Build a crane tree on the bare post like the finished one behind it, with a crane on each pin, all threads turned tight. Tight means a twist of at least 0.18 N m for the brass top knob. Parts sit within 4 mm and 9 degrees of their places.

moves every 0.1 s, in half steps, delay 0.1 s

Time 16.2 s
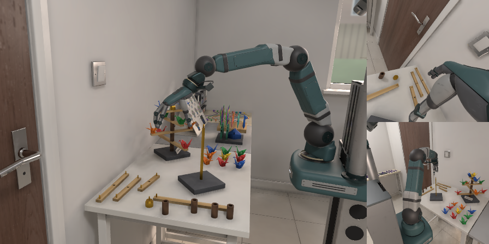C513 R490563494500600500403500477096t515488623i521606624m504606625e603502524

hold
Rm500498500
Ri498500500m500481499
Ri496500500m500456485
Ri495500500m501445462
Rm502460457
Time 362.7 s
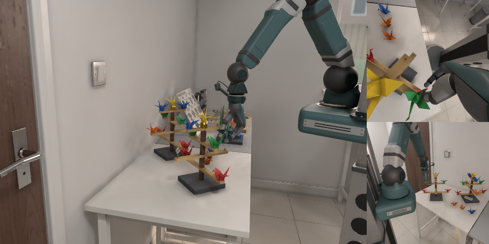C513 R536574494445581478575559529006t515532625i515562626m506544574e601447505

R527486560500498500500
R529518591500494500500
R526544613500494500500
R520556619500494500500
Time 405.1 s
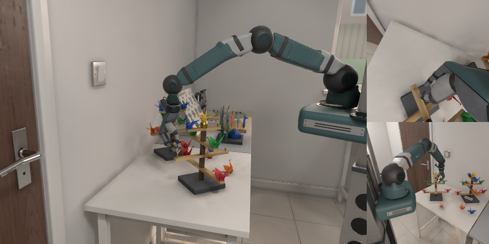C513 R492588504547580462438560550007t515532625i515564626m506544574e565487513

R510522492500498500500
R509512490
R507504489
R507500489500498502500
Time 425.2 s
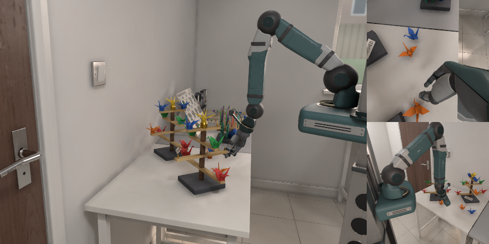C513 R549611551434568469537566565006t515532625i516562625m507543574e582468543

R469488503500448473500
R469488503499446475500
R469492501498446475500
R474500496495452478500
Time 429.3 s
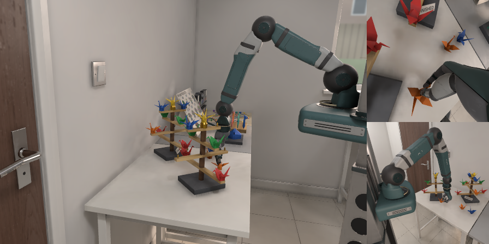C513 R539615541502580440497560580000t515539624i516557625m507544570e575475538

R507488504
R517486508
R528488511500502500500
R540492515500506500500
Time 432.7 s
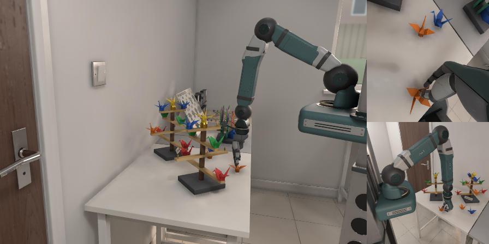C513 R562620551495580440507560579004t515534625i516562625m507544570e582474551

R503470521500506500500m500500502
R502474519500504500500
R501484513m499500502
R499494504500502500500
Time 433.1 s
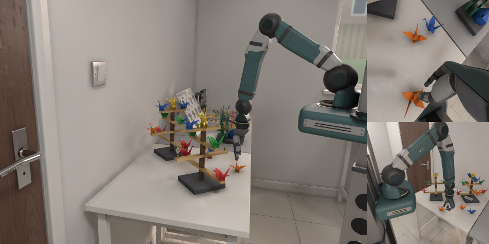C513 R562614556492580440510560579009t515530624i515564625m507544573e586470552

hold
R500500500
R500500500500498500500t500501500i500499500
R498494502500492500500t500504499i500497499m500500499
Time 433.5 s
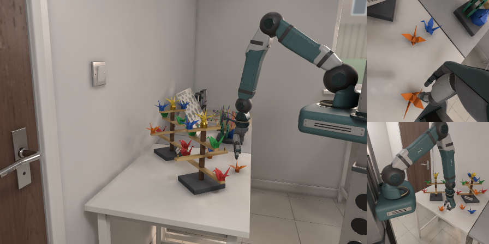C513 R562613556492580440511560579009t515530624i515564625m506543574e586469552

R495490503500482500500t500501500i500499500m500500501
R490488506500468500500t500503499i500497499m500500499
R486488507500454500500m500500498
R482490508500442500500m500500497
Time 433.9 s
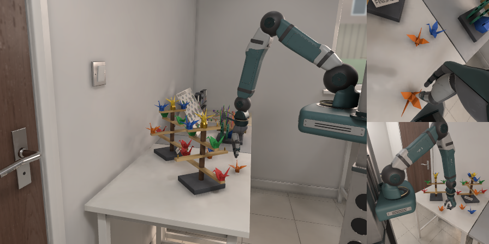C513 R561612557500580440501560580006t515532624i515562625m506543574e587468551

R480492508500434500500t500501500m500500497
R480494508500432500500
R480494506500432500500
R482496506500432500500m500500499
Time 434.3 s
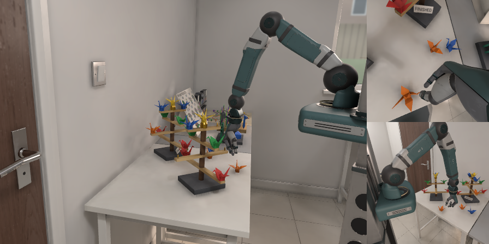C513 R558610559526580446465560572003t516534624i516560624m506544570e586469551

R482496506500430500500t500498501i500504501m500500504
R483496504500430500500t500501500i500501500m500500503
R483496504500430500500m500500501
R485496503500432500500t500499500i500500501m500500501
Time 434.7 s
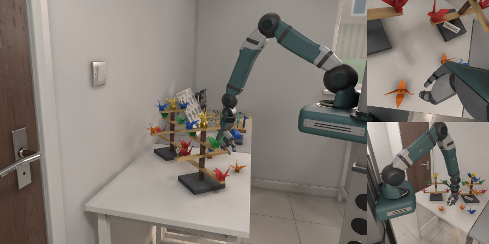C513 R555609561549580465435560546005t515533624i516562625m506543573e584470549

R485496503500432500500i500500501
R487496503500432500500i500501501m500500502
R487496503500432500500
R487496503500432500500
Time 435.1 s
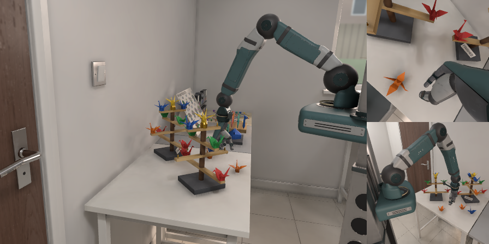C513 R552608562560580493421560509005t515532624i516562626m506543574e582471547

R487496503500430500500
R489496504500432500500
R491496504500432500500
R491494504500432500500
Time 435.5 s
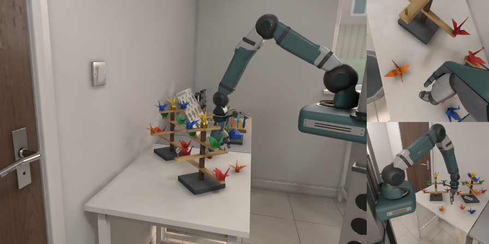C513 R550608564556580523426560470006t515532624i516562626m506543574e580472545

R489494504500432500500
R490496506500432500500
R492496506500430500500
R492496506500430500500
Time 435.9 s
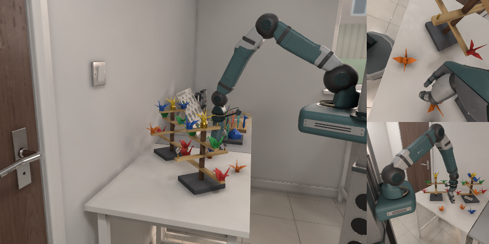C513 R547607566538580547449560438006t515532624i516562626m506543574e580471543

R492496506500432500500
R492498508500432500500
R491498510500432500500
R491500512500432500500
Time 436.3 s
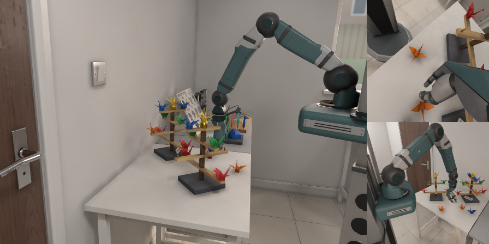C513 R545606568515580558481560423006t515532624i516562626m506543574e580471543

R491502514500434500500
R491508514500438500500
R490512516500446500500
R493518515500462500500
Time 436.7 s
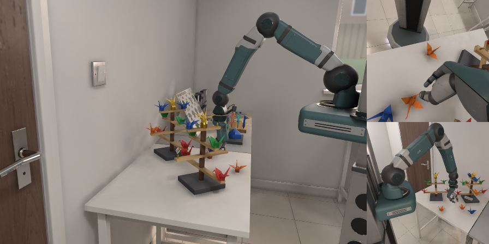C513 R541607571483580558523560424006t515532624i516562626m506543574e580471543

R493522513500478500500
R496514507500490500500
hold
R500500500
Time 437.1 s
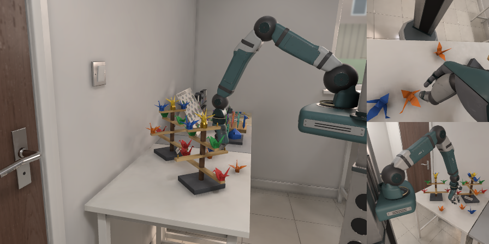C513 R539610573472580553538560429006t515532624i516562626m506543574e579474545

hold
R500502500
R500510502
R499518506500502500500
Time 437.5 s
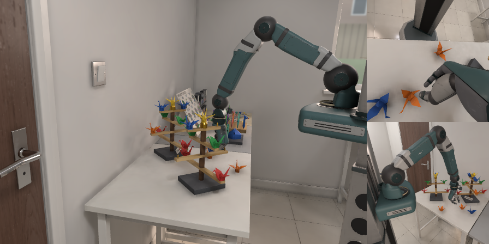C513 R539610573472580553538560430006t515532624i516562626m506543574e579474545

R496526509
R493532511500502500500
R493532515500504500500
R492530517
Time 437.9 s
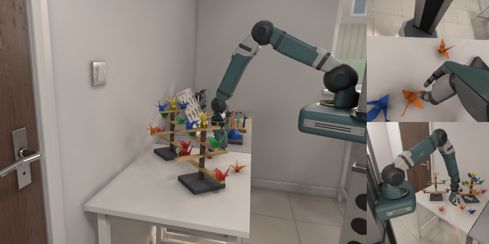C513 R539615574472580553537560429006t515532624i516562626m506543574e577479547

R492526517
R493520515500502500500
R496512507
hold
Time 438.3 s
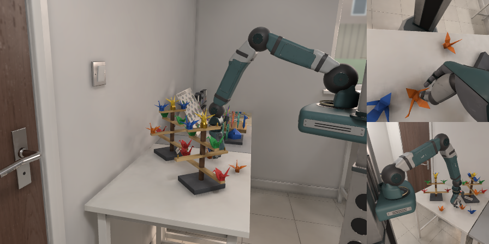C513 R537621578474580554536560428006t515532624i516562626m506543574e575484550

hold
hold
Rt500504501i500494500
hold
Rt500505500i501493500
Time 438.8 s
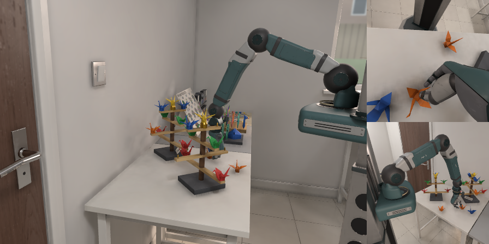C513 R536622578474580554536560428005t515533624i516561626m506543574e575485550

Rt500506499i501493499
Rt500506499
Rt500503499m500500499
Rt500504498m500500497
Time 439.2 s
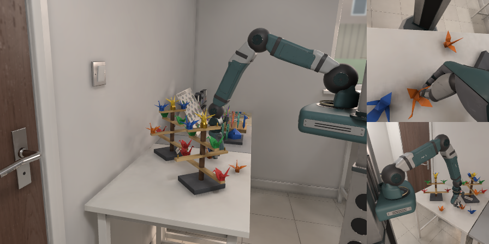C513 R537622578474580554536560428000t515537625i516555626m506543574e575485550

hold
R500486500m500500497
R498462500m500500498
R492436492500502500500
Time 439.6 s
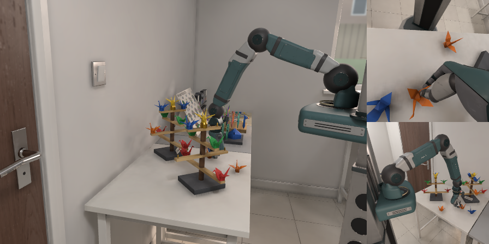C513 R536621578474580554536560428000t515537624i516555626m506544571e575484550

R481414483500506502500
R469398474500508500500
R459390466500508500500
R448392457500508500500
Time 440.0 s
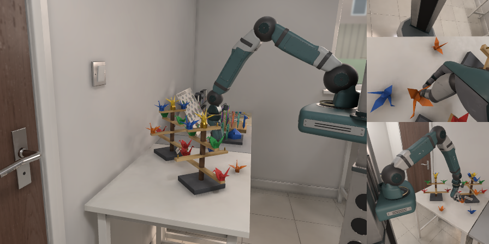C513 R533604575475580555533560427000t515537624i516555626m506544570e580473544

R442396450500508500500
R439404443
R434410438
R429418433
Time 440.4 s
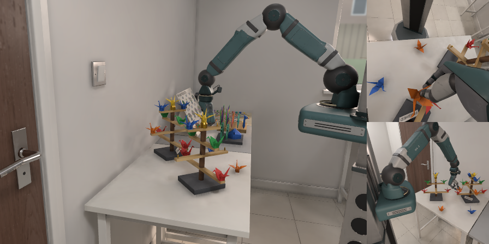C513 R521582565478580556529560426000t515537624i516555626m506544570e583463535

R425430425500496500500
R422442419500492500500
R421452414500488500500t501503499m500500499
R422464408500484502500
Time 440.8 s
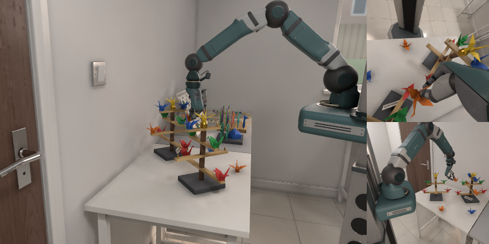C513 R506566549477580555531560427000t515537624i516555626m506544570e581463526

R423474405500484502500
R427484399500484500500
R432496394500484500500
R445510389500486502500
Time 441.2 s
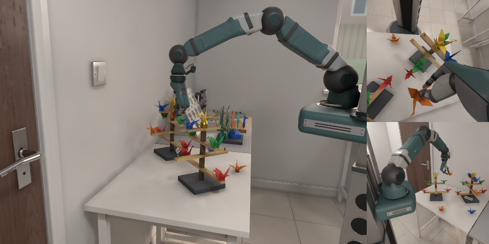C513 R490560529471580552539560430000t515537624i516554626m506544569e574471517

R465526385500492502500
R497542388500500502500
R531556400500508502500
R555564420500514502500
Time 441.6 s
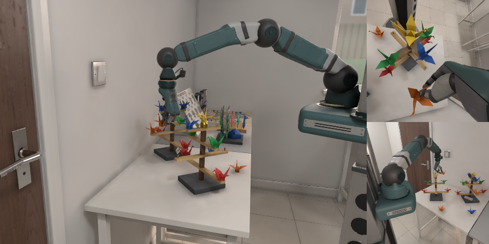C513 R482565505468580551543560433000t515537624i516554626m506544569e568481506

R565566441500518500500
R558564460500516500500
R540554476500510500500
R523536491500506500500
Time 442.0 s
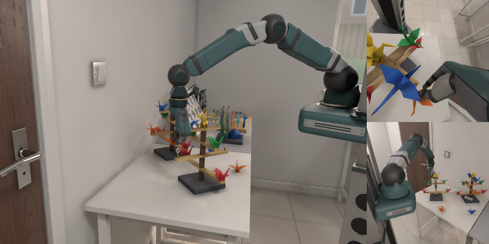C513 R494579491473580554535560428000t515537624i516554626m506544569e571478499

R511516498
hold
hold
hold
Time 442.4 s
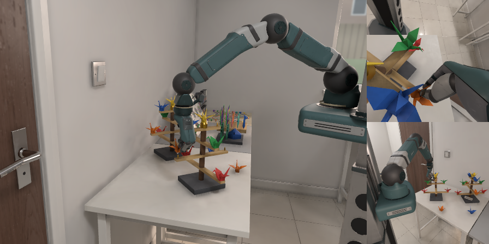C513 R497584490474580555533560427000t515537624i516554626m506544569e571478498

R500506498
R501512496
R501514496500502502500
R500512498
